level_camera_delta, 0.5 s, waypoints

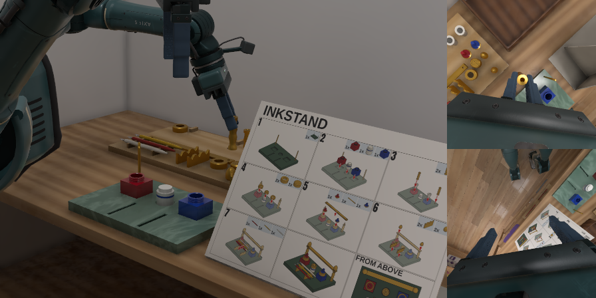R -60 212 1020, 0 100 0, -17 0 98, 110. L 30 435 1479, 38 92 -3, -9 1 -100, 18. Base. Camera 613, 1 32 95, 100 -3 0

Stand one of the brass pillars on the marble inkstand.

R500500500 L498501395500538501482
